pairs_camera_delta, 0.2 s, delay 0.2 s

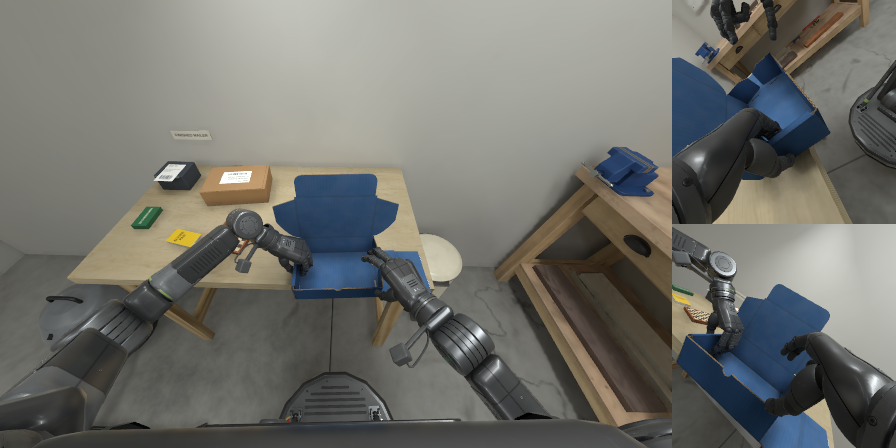R 91 126 545, -36 13 92, -29 -96 2, 73, tips 15 3 124, 24 91 126, 7 90 125, -10 41 66, -21 39 59. L -113 141 667, 0 66 75, -100 -1 1, 8, tips 15 -35 125, 21 -58 125, 4 -57 126, -13 -56 121, -28 -56 109. Base. Head -1 48. Camera 1481, 0 -67 -74

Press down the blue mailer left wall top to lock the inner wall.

R: position x=-82 y=+15 z=+4 rotation rx=+0.3 ry=+0.8 rz=-10.0 grip=+1 thumb thumb_x=+0 thumb_y=-1 thumb_z=+0 index index_x=+0 index_y=-1 index_z=+0 middle middle_x=+0 middle_y=+1 middle_z=+0 ring ring_x=+0 ring_y=+0 ring_z=+1 little little_x=+0 little_y=+0 little_z=+1 | L: position x=+0 y=-9 z=+9 rotation rx=-0.5 ry=+0.9 rz=+0.9 grip=-8 thumb thumb_x=+1 thumb_y=-13 thumb_z=-4 index index_x=+0 index_y=+5 index_z=-2 middle middle_x=+0 middle_y=+4 middle_z=-2 ring ring_x=+0 ring_y=+4 ring_z=+0 little little_x=+0 little_y=+4 little_z=+0 | base forward=+0 left=+0 turn_left=+0.0
